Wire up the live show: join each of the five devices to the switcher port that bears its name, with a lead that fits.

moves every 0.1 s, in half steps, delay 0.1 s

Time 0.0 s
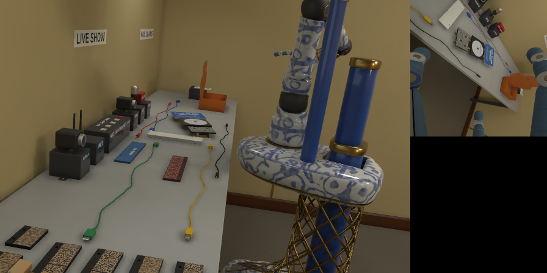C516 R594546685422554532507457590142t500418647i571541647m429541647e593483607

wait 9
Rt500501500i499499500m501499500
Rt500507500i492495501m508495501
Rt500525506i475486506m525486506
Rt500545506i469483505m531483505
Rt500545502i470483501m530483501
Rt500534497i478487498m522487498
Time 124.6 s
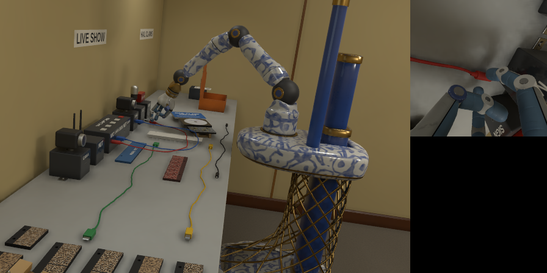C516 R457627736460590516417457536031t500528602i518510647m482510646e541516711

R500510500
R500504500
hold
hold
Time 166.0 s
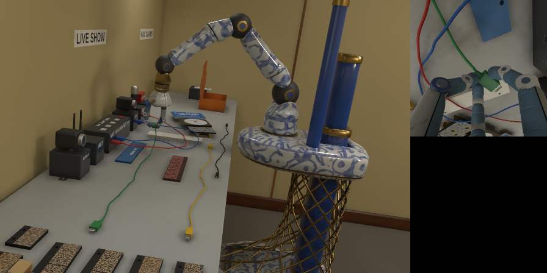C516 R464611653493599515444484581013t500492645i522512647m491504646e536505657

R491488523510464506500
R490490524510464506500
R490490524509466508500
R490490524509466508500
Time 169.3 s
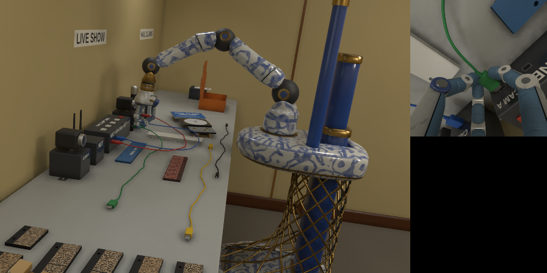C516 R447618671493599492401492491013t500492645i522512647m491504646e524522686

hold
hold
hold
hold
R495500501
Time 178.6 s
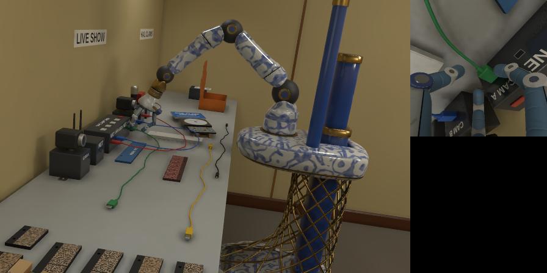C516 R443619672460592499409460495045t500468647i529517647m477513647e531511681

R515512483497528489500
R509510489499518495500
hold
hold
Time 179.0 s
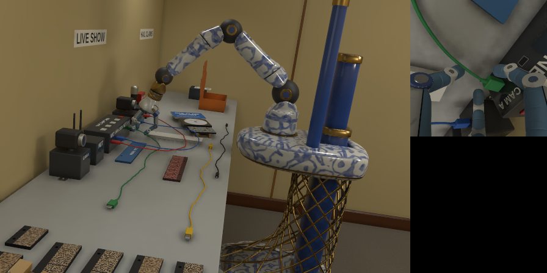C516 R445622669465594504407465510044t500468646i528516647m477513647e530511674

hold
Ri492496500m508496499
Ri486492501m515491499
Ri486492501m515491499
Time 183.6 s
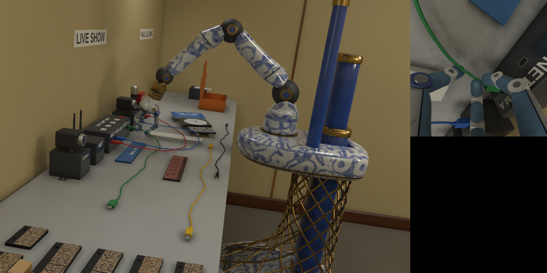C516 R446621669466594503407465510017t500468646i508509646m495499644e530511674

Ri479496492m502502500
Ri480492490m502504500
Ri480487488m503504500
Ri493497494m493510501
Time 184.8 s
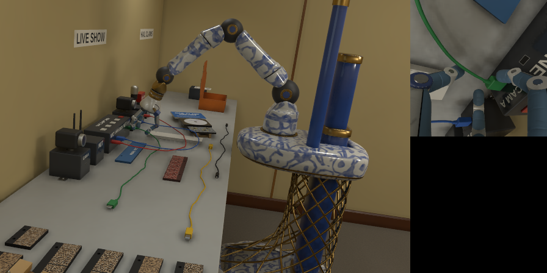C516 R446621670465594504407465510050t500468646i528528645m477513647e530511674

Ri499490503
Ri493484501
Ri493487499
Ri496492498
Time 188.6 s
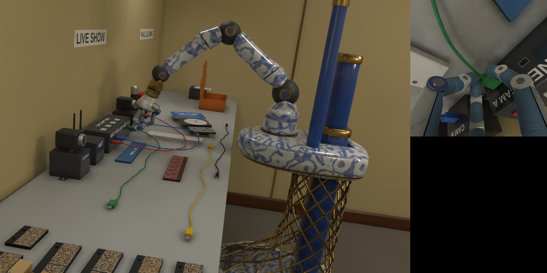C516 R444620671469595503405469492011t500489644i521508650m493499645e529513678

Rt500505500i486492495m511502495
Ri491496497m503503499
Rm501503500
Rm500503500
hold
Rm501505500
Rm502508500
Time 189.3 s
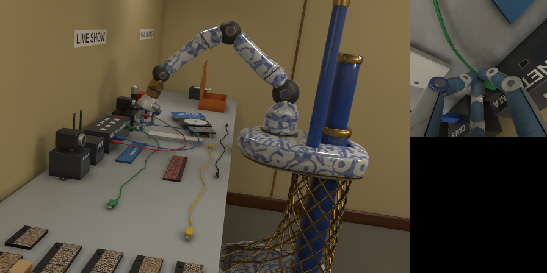C516 R444620671469595503405469492003t500490646i512501649m494500645e529513678

R496502502m503510500
R499502502m504512500
R502502501502498501500m505514500
R503504502m506515501
R504504500
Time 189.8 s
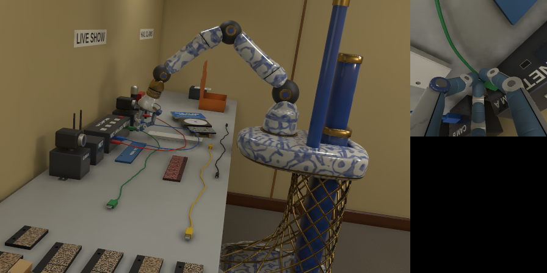C516 R445621671469595503405469491003t500492645i512503649m494504645e529512677

R502502501500500500500
hold
hold
R498502499t500485502i516509501m487507499
Ri513507499
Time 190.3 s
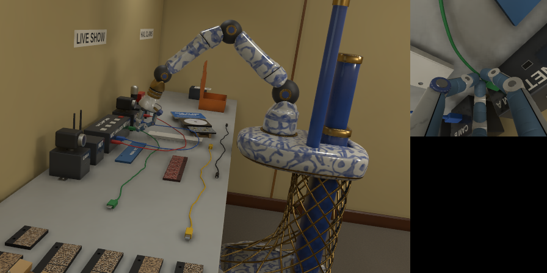C516 R446621671469595503405469492003t500493645i513504650m495506646e530512677

Ri513508498m487507498
Rt500496500i508505500m487509498
Ri504503501m493504501
R500500500i501503500m499499503
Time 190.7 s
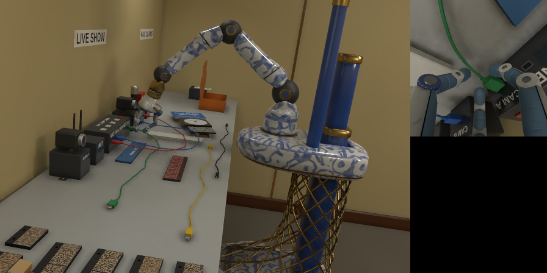C516 R446621671469595503405469491033t500478647i526512648m481513643e529512677

Ri500502498m503496503
Ri500502498
hold
hold
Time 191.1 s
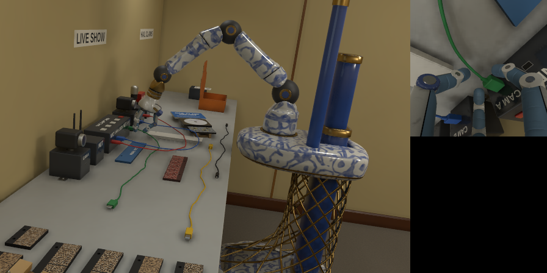C516 R446621671469595503405469491035t500477646i527514648m480512646e529512677

R489498503499500495500i500501499
R479498504499500490500
R478500506
R482500503500500496500
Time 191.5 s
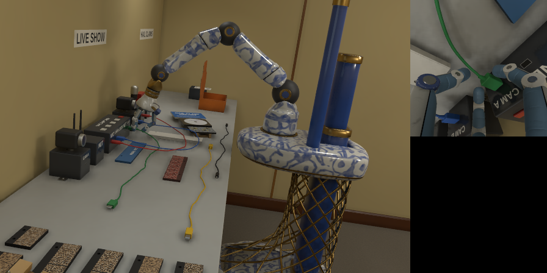C516 R444621672472596503404472491035t500477646i527516647m481511646e528515678

R490500501
hold
R500498500
hold
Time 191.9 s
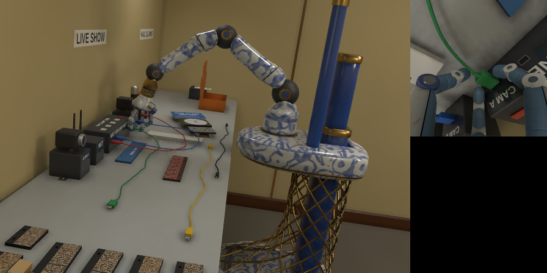C516 R441621672474597503404474491035t500477646i527516646m481511646e526517679

hold
hold
Rt500511500i489494500m515491498
hold
hold
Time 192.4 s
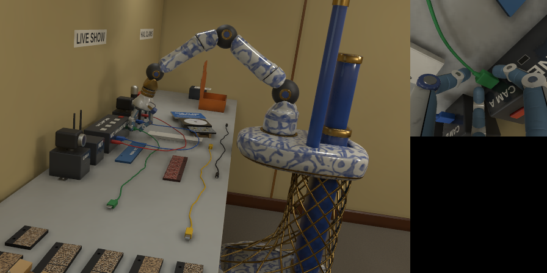C516 R441621672474597503404474491029t500480647i525515647m484509646e526517679

Rt500507499i489494498m509495497
Rt500508499i483491496m514493494
Rt500508498m518491490
Rt500508497m522490487
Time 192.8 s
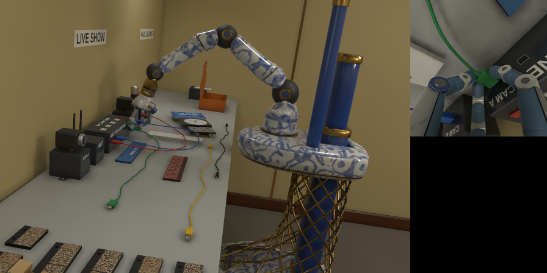C516 R441620672474596503404474491015t500488648i522512649m491504647e526517679

Rt500508495m524490483
Rt500508493m525491482
hold
hold
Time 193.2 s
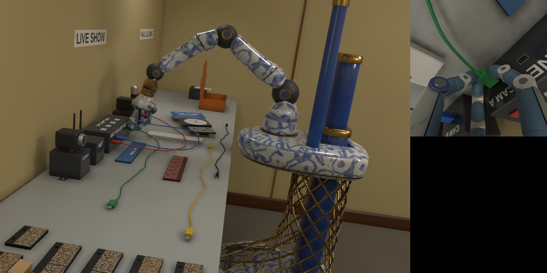C516 R441620672474596502404474491014t500488646i523512650m493502646e526517679

R505500496
R509498493
R512500500
R513500505500500500500
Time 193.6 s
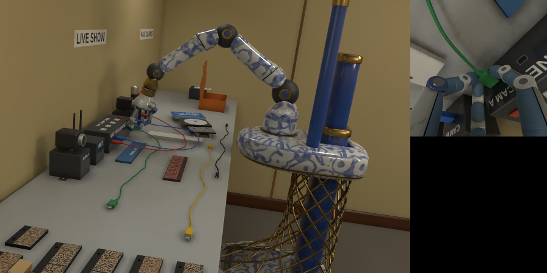C516 R442620672474596503404474491013t500490645i523514651m494502646e526516679

R512500500t500497503m503501497
R511500493t500497503m504500497
R513500494m506500495
R511500502m512497492
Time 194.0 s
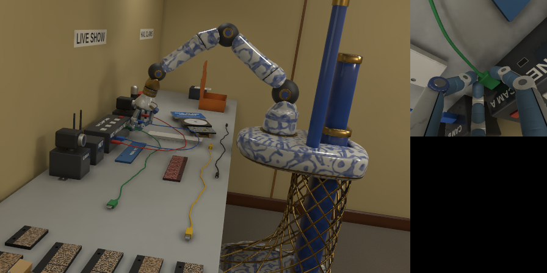C516 R443620671473596502404473491016t500488647i521514651m490505646e527515678

R507500504m518495490
Rm523494488
hold
R504500500
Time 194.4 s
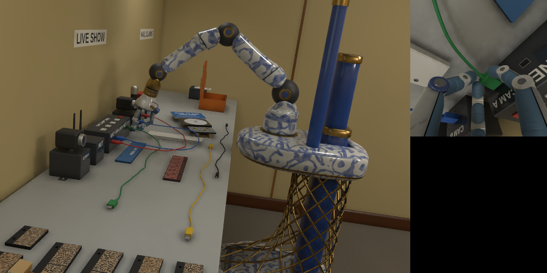C516 R444620671473596502404474491015t500488647i522512650m492503645e528515679

Rm507498498
Rm509498496
R497498501m513497494
R492498502m517496490
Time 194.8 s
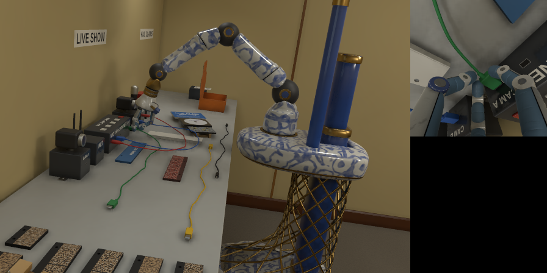C516 R444620671473596502404474491015t500488647i522512651m491503647e528515679

R487498502m520496486
R485500503m521498486
R485500503
R485500503
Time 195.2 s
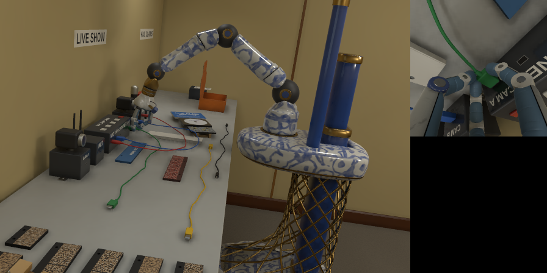C516 R442620672474597502404474491014t500487647i524506650m494497643e526517679

R483500501m503506501
R480500502m504512503
R480500502t500506497m506518503
R483500501t500511495m512517499
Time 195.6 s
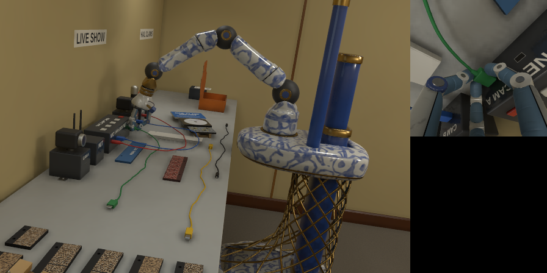C516 R440620672474597502404475491017t500483649i523504649m491502647e525518679

Rt500516493m517513495
Rt500520490m521509490
hold
hold
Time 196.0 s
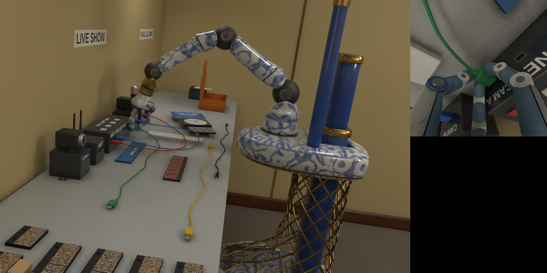C516 R440620672475597502403475492017t500485648i524505649m492506647e525519679

Rt500506498i489503497m509493493
Rt500508497i482503495m512490489
Rt500512495
Rt500518493i483503496m512495491
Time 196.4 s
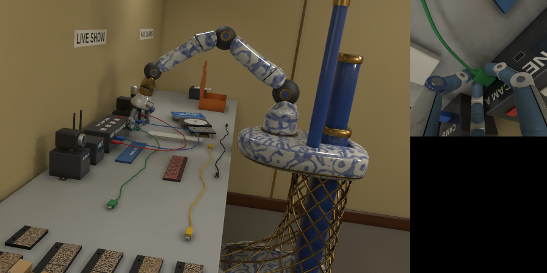C516 R439620672475597502403475492017t500482649i523505649m491501645e525519679

Rt500523490i484502496
Rt500527487m511497493
Rt500530483i483502495m512493490
hold
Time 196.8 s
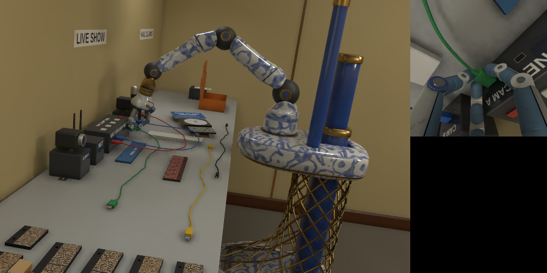C516 R440620672475597502403476491016t500485648i523507649m491501644e525519679

hold
hold
R490498501
R497498501
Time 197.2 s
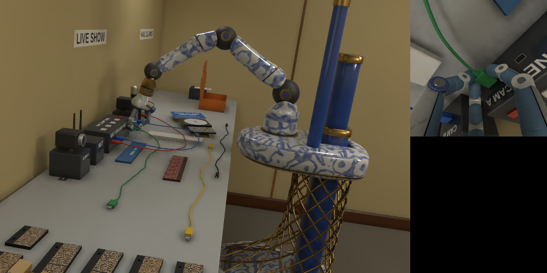C516 R440620672475597502403476491014t500487648i522508649m492498642e525519679

R504498500
R507496500
R506496497
R504496498
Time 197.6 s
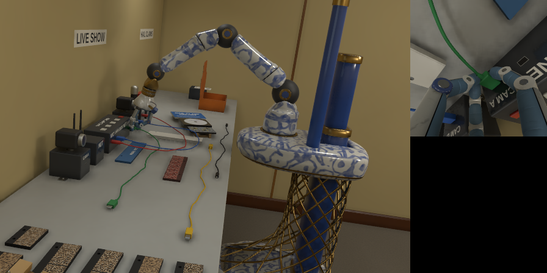C516 R442620672474597502404474491010t500495644i521516650m492498641e526517679

R503496502t500491503
R505496508t500491503
R508498502t500493502i484494494
R507498500t500498501i484497495
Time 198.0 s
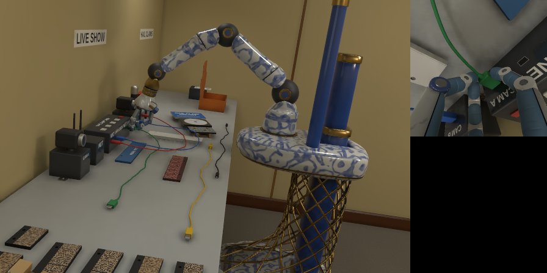C516 R443620672473596502404474491015t500489646i521516650m492496641e527515679

Ri485498495
Ri485499495
R500500500500500500500i485499495
Ri485500495
R501498503i485500495
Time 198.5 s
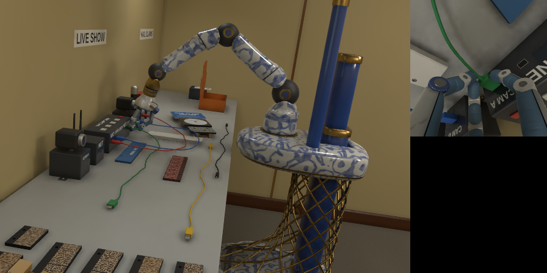C516 R443620671474596502404474491014t500488647i517518650m493496640e527515678

Ri485501495
Ri484501494
Rt500489499i508504500m491513506
Rt500489500i513506500m489515506
Ri516507500m487515507
Ri507503500m481522506
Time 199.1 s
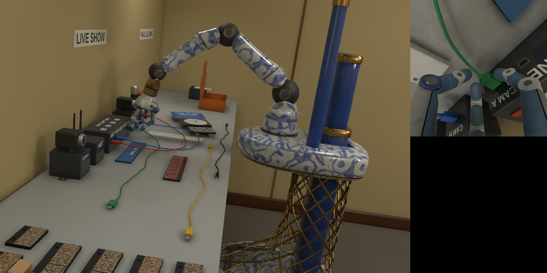C516 R443620671473596502404474491031t500479647i525523650m487506645e527515678

Ri499496499m493508502
Ri496493498m500499500
Ri497493498m505493499
Ri499496498m505494499
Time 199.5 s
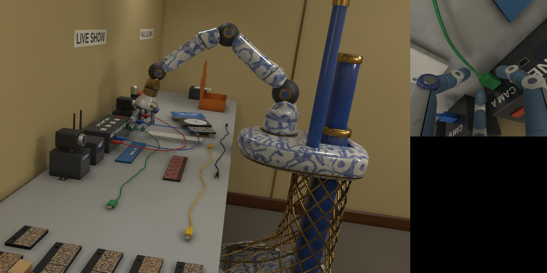C516 R443620671474596502404474491040t500477647i528520649m478515648e527515678

Ri500497499m503497499
hold
hold
R492502502
R484504504
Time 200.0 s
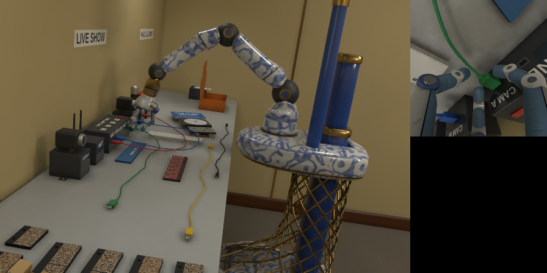C516 R443620671474596502404474491035t500477647i527516647m482511647e527516678

R486504504
R495502501
hold
hold
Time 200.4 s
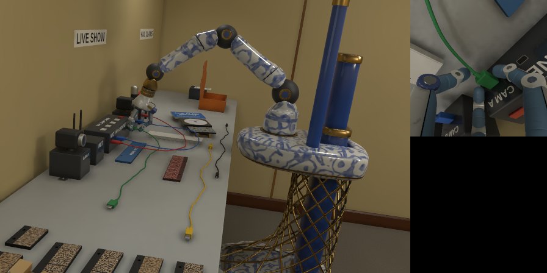C516 R441621672474596502404474491035t500477647i527516647m482511647e526517679

Ri488493499m515491497
hold
hold
Ri487492498m511494497
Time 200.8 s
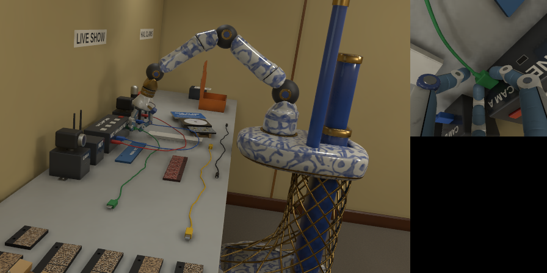C516 R441621672473596502404474491024t500477647i522512648m490505646e526517679

Ri480489495m516493493
Ri480490494
hold
Ri481492493
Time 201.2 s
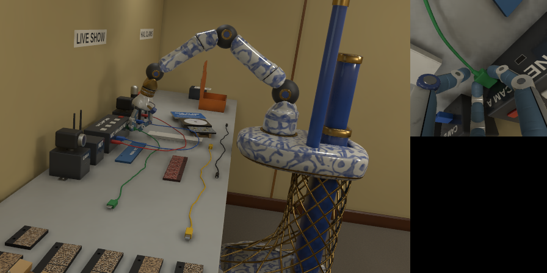C516 R440620671473596502404473491021t500477647i521510650m490502648e526517678

Rm515496493
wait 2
R508502502
R511502502
R512502503
R512500503
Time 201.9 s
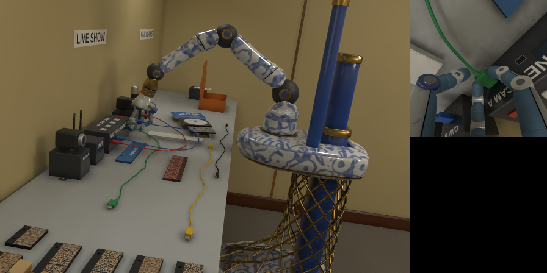C516 R441620671473596502404473491022t500477647i521512651m490504648e526517679

R512500503
R513500501
hold
hold
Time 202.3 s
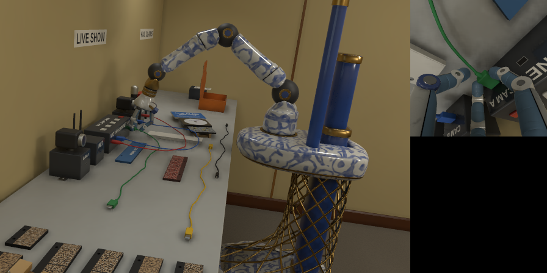C516 R442620671473596502404473491023t500477647i520514651m490504648e527516678

hold
R504502500501504498500
R501502498501510498500
R501500494501522498500
R502500492500526500500
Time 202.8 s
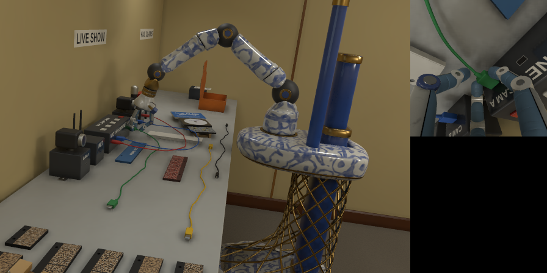C516 R442620671473596504404474496022t500477647i520513651m490503648e527516677

R504500498500504500500
R507502509500478500500
R505502515501466498500
R505500515501468498500
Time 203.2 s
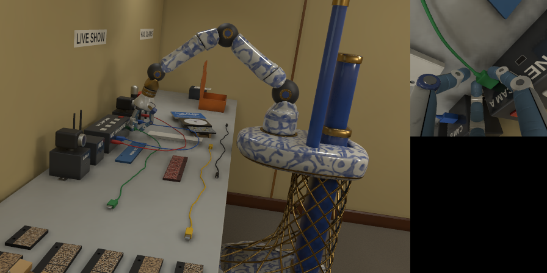C516 R442620671473596503404473493022t500477647i520512651m490502648e527516676

R506502506501492498500
R506502497500520500500
R506500490500536500500
R507500488501534498500
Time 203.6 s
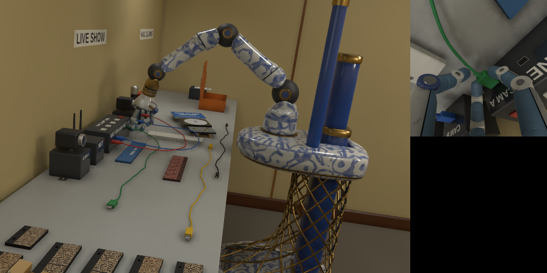C516 R442620671473596503404473494022t500477647i521512651m490502648e527516678

R506500497501508498500
R505500508498480499500
R505502515498466499500
R505502515501468498500
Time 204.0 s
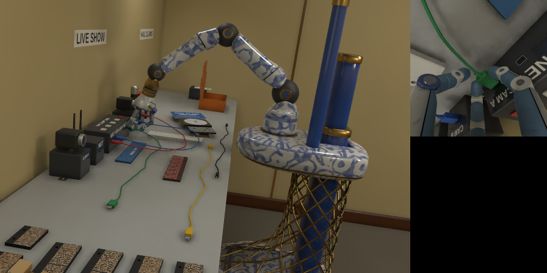C516 R442620671473596503404473494022t500477647i521513651m490502648e527515676

R506500506501492498500
R508500498500518500500
R508500495500520500500
hold
